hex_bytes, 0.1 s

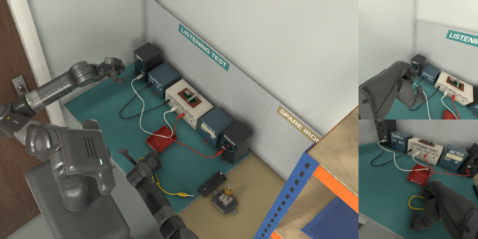R -67 1499 810, -30 91 29, 70 0 72, 33, tips 16 14 109, 15 80 111, 7 44 75, -10 41 65, -21 39 60. L -144 1248 1052, 65 76 4, 6 0 -100, 11, tips 18 -29 107, 17 -65 108, 6 -44 74, -10 -40 66, -21 -39 60. Base. Camera 2311, 4 82 57, 100 -5 0

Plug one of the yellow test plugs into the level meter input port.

7E27FA7667F47FB81AC8B80084D8008007B380D8008008008008008008008008007FB87B8627E97E7812E26800800800800800800800800800800800800800800800800800800
